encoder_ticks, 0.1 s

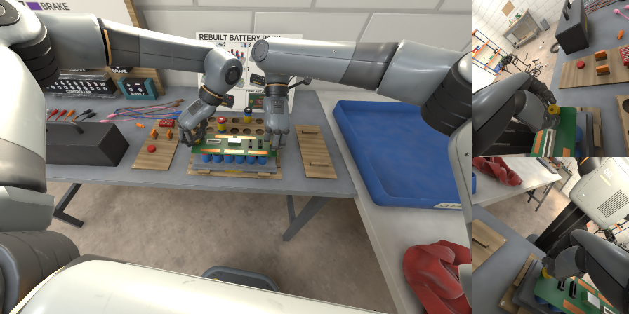R joints 98 36 -89 78 136 -104 -125, 504 -53 105, -1 0 -100, -99 -10 1, 0, tips 29 53 117, 25 58 125, 6 58 124, -14 43 57. L joints 104 56 -108 87 -69 107 -6, 484 194 107, 0 0 -100, 65 -76 0, 20, tips 17 -28 124, 25 -65 125, 6 -63 126, -13 -40 66. Torso joints 548. Base. Head 9 52. Camera 123 9 496, 61 10 -78, 16 -99 0
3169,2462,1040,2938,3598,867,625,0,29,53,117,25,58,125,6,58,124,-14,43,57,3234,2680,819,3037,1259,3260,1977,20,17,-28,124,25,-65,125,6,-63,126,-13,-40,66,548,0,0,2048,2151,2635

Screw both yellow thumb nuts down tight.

3170,2449,1042,2920,3595,866,621,0,24,75,103,23,36,114,6,37,113,-13,43,57,3232,2680,818,3033,1258,3258,1972,1,22,-66,106,23,-41,116,6,-45,115,-13,-40,63,548,0,0,2048,2151,2635
